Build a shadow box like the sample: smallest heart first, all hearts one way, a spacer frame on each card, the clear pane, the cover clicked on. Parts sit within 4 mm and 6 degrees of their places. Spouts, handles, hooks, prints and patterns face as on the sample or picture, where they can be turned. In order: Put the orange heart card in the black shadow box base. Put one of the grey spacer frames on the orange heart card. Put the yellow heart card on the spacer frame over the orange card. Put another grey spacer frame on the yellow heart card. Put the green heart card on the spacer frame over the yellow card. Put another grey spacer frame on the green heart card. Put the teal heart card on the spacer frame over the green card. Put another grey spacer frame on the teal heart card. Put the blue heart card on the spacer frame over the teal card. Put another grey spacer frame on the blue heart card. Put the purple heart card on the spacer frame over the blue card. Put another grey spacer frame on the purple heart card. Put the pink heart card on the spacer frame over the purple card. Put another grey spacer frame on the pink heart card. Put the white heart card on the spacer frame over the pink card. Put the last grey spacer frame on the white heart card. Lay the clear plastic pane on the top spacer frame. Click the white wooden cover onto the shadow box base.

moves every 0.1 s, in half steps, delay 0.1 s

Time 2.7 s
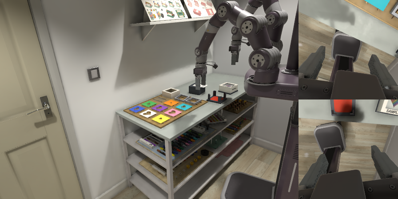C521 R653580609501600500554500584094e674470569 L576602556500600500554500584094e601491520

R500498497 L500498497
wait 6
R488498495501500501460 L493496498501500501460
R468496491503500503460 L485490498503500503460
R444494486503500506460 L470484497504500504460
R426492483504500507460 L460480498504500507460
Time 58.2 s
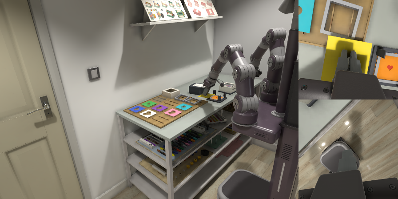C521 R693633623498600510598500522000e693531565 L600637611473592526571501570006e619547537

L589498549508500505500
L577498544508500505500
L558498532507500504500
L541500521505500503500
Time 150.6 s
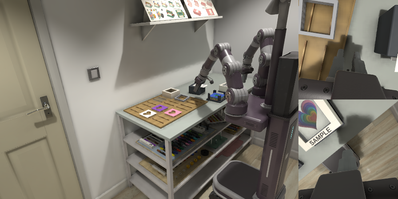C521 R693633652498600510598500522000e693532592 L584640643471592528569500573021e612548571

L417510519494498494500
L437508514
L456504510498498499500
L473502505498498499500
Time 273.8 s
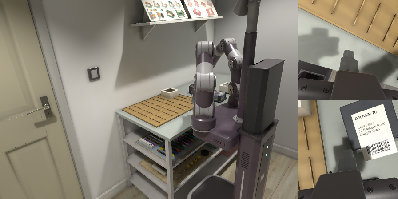C521 R596635657470589534575500567000e624542583 L562632563482593534556481581000e564533490

R449498517502502501500 L433498430491492499500
R454500516 L439500436491494499500
R457500516502502501500 L442500438491496499500
R461500513 L446500443491496499500
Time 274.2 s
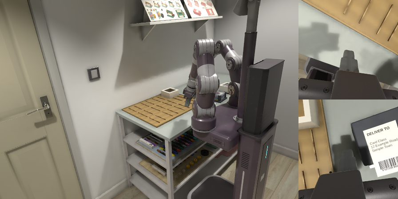C521 R586635661471589534576499566000e620545587 L549632549483594528552485584000e562530481

R464500513 L451500446493494500500
R466500512501502503500 L454500450494494498500
R468500510 L454500452494496498500
R469498511 L458498454494496498500
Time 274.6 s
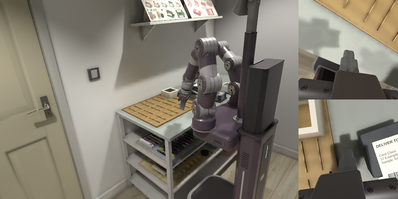C521 R579635664471589535576500565000e617547589 L541632539483596524549487586000e563528478

R470500510 L459498456496496500500
R470500510502502501500 L459500456496496500500
R470500510 L459500456494496498500
R470498510 L461500457493496500500
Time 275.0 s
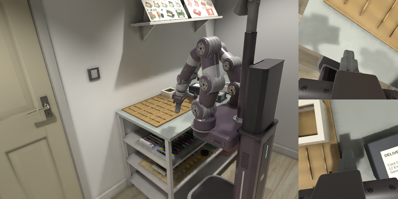C521 R573636666470589535577500564000e613549591 L532632530484597521547489588000e565528476

R473498509503500502500 L462500459494496501500
R473500509503502502500 L462500459496496500500
R473500509 L461500457494496498500
R470498510 L461500457494496498500
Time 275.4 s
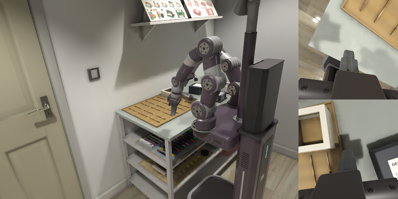C521 R566636669470588537578500563000e609552593 L524632521485598517544492589000e567528477

R470498510502500501500 L459500456494496498500
R470500510503502502500 L459500456494496498500
R470500510 L458500454494494498500
R469500511 L455500451494494498500
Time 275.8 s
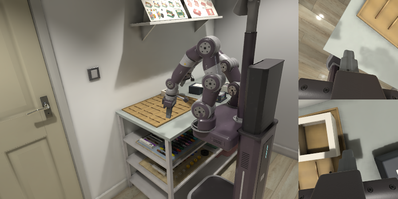C521 R561636671470587538578500563000e607554595 L517633514487598513542494590000e565527479

R466498512503500502500 L452500449494496498500
R464500513503502502500 L451500446494496498500
R461500513502502504500 L448500444494494498500
R461498513502502504500 L447500441492494497500
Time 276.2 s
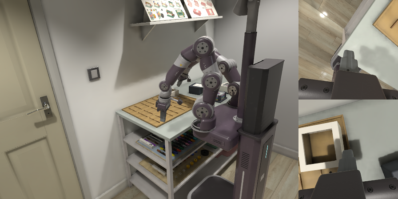C521 R553637675469587540579500562000e602559597 L506633502488599509539496592000e559527482

R464500513503502502500 L448500444492494497500
R470500510503500502500 L458500454494496498500
R479498508503500502500 L470500465496498500500
R488498504 L480498476497498501500
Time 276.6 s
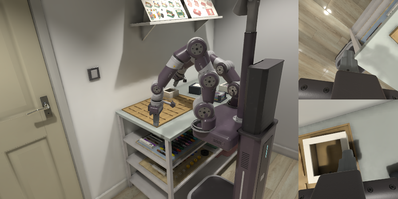C521 R545637677468585541579500561000e598563599 L496633492491599505536499593000e551528482

R493498503 L488498485497498501500
hold
L499500497
R501498498
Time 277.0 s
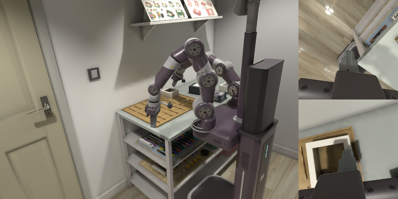C521 R544637678468585542579500561000e597564599 L494633490491599504535500594000e550528482

hold
R501498498502500501527e502510497 Le510514499
R501504498
R501510498
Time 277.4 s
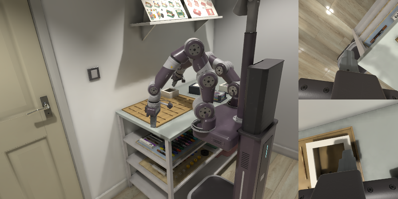C521 R543637678468585542579500561007e598564599 L494633490490599504535500594000e550529482

R499512497
R499518497
R501518498
R501516498
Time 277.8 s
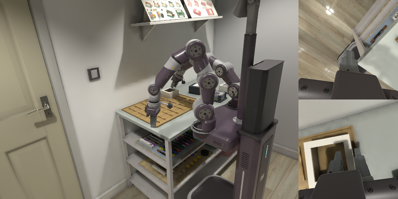C521 R543641678468585543579499561027e597567599 L494633490490599504535500594000e551530482

R503514499
R501510498
R501506498
hold
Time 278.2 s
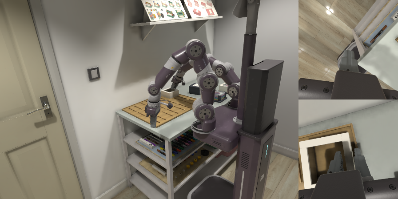C521 R543644678468585543579500561027e597568600 L494633490490599504535500594000e551530482

hold
hold
R503498499499498502484
hold
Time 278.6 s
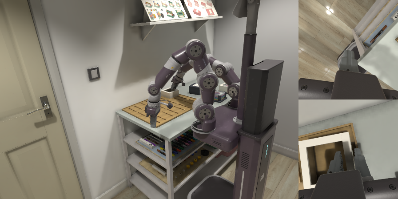C521 R543644678468585542579500561027e597568600 L494633490490599504535500594000e551530482

R503498499500500500500
hold
hold
R500498500500500500495
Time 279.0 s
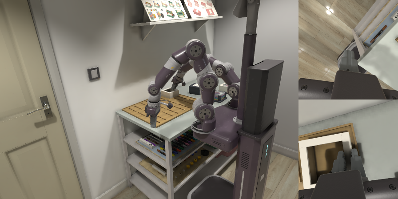C521 R543644678467585542579500561016e597568600 L494633490490599504535500594000e551530482

hold
hold
hold
hold
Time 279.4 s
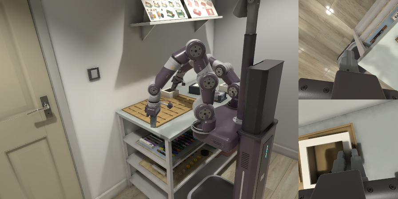C521 R543644678467585542579500561016e597568600 L494633490490599504535500594000e551530482

hold
R501484498
R505470496
R520460491
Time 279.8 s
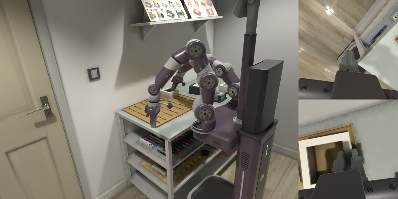C521 R543644678467585542579500561016e597568600 L494633490490599504535500594000e551530482

R538462484
R563464476498498499500
R580468467498496499500
R593468464498496499500
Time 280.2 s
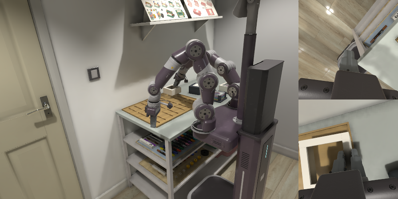C521 R553635674467585542578500562016e605556594 L494633490490599504535500594000e551530482

R599468463497496498500
R603468461497496498500
R607470458
R608470457498496499500
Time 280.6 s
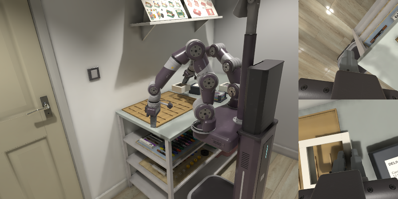C521 R570630668466585540577500564016e614548588 L494633490490599504535500594000e551530482

R608472457
R608478459499496497500
R609484458499496497500
R608490459500496500500
